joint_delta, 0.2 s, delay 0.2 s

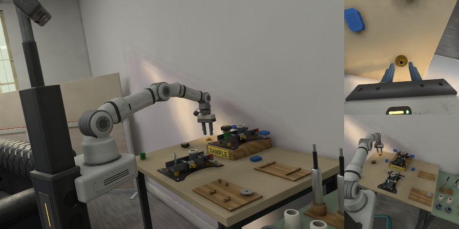R joints 6 73 37 0 70 0, 811 -73 45, 0 0 -100, 9 100 0, 38. Torso joints 544. Base. Camera -601 -961 417, 77 63 -13, 61 -78 -14

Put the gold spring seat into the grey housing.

R501518498500484499500 B500500500
